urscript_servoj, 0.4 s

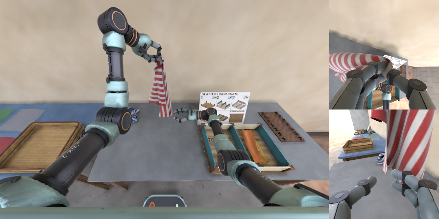R joints 32 6 49 79 -78 -5, 627 -80 237, 24 92 -30, 97 -25 0, 26, tips 0 -22 146, 12 21 147, -12 21 147. L joints 64 -10 81 26 -103 126, 691 32 621, 51 -57 -65, 2 -74 67, 0, tips 0 5 145, 12 -2 147, -12 0 146. Torso joints 872. Base. Head 0 48. Camera 132 0 852, 67 0 -74, 0 -100 0
servoj([0.5572, 0.1067, 0.8568, 1.3794, -1.3545, -0.0951]) # right
rq_move(202) # right
set_thumb([0.000, -0.022, 0.146]) # right
set_index([0.012, 0.021, 0.147]) # right
set_middle([-0.012, 0.021, 0.147]) # right
servoj([1.1184, -0.1830, 1.4185, 0.4517, -1.8016, 2.2072]) # left
rq_move(255) # left
set_thumb([0.000, 0.005, 0.145]) # left
set_index([0.012, -0.002, 0.147]) # left
set_middle([-0.012, 0.000, 0.146]) # left
set_torso([0.872])
set_base([0.000, 0.000, 0.0000])
set_head([-0.0008, 0.8380])

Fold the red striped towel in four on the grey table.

servoj([0.6272, 0.0867, 0.7498, 1.3545, -1.3740, -0.1383]) # right
rq_move(201) # right
set_middle([-0.012, 0.022, 0.147]) # right
servoj([1.1186, -0.1824, 1.4188, 0.4535, -1.8024, 2.2076]) # left
rq_move(254) # left
set_thumb([0.000, -0.024, 0.125]) # left
set_index([0.012, 0.021, 0.132]) # left
set_middle([-0.012, 0.022, 0.132]) # left
